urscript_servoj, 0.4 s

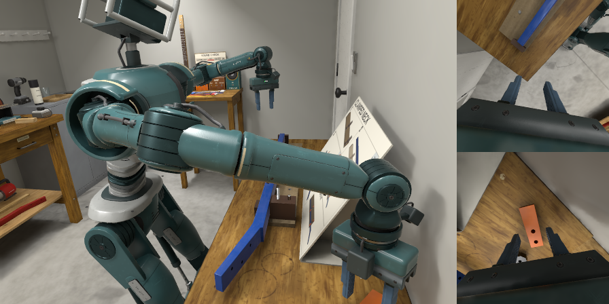R joints 100 45 -121 57 -71 74 138, 570 -416 919, -1 -1 -100, 76 -64 0, 53. L joints 80 90 -64 109 -85 104 133, 353 458 1048, 1 -1 -100, -92 -39 0, 46. Torso joints 400. Base. Camera 445 -836 1338, -19 92 -35, 98 17 -7
servoj([1.7375, 0.7767, -2.1144, 0.9897, -1.2327, 1.2995, 2.4039]) # right
rq_move(133) # right
servoj([1.3880, 1.5654, -1.1252, 1.8993, -1.4781, 1.8094, 2.3205]) # left
rq_move(149) # left
set_torso([0.400])
set_base([0.000, 0.000, 0.0000])

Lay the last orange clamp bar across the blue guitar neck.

servoj([1.6846, 0.7607, -2.1105, 0.9629, -1.2326, 1.2572, 2.3891]) # right
set_base([0.000, 0.000, -0.0002])
